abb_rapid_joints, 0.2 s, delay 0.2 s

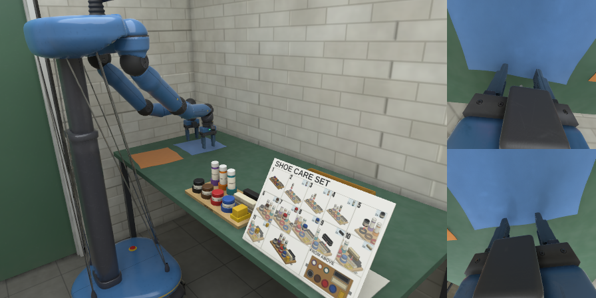R joints -26 44 37 0 -81 -60, 603 46 31, 0 0 -100, 100 -6 0, 56. L joints 4 31 60 0 -91 -97, 616 249 32, 0 0 -100, -100 6 0, 56. Torso joints 715. Base. Camera -472 -1523 680, 57 75 -33, 79 -61 -3
T_ROB_R: MoveAbsJ [-26.5,43.6,37.1,0.2,-80.6,-60.2], vmax, fine, tool0;
T_ROB_R: g_MoveTo 56.1;
T_ROB_L: MoveAbsJ [3.5,31.1,59.8,-0.2,-90.9,-96.9], vmax, fine, tool0;
T_ROB_L: g_MoveTo 56.4;
Set_torso [714.7];
Set_base [0.0,0.0,0.0];

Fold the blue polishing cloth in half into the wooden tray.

T_ROB_R: MoveAbsJ [-26.8,45.0,32.8,-0.3,-77.9,-59.8], vmax, fine, tool0;
T_ROB_L: MoveAbsJ [3.7,31.2,58.2,-0.1,-89.4,-97.1], vmax, fine, tool0;
Set_base [0.0,0.1,0.0];
